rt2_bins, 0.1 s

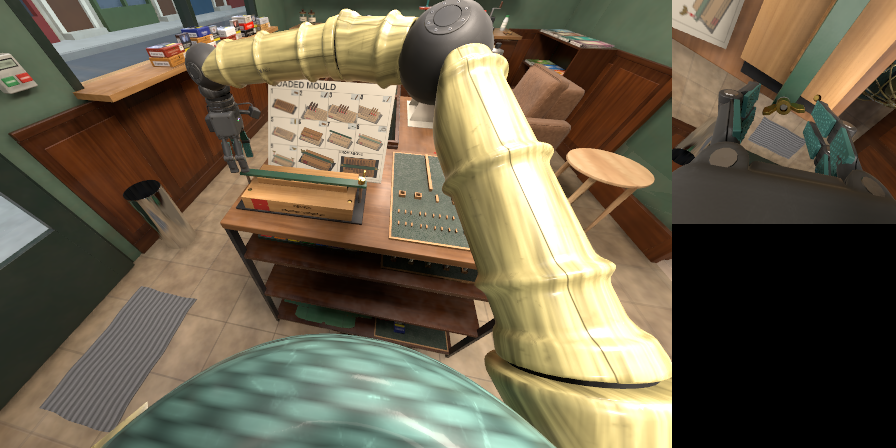R 675 365 125, 0 0 -100, -97 -23 0, 68. Camera 128 10 493, 66 9 -74, 13 -99 0

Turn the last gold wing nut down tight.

0 128 128 128 128 128 169 99
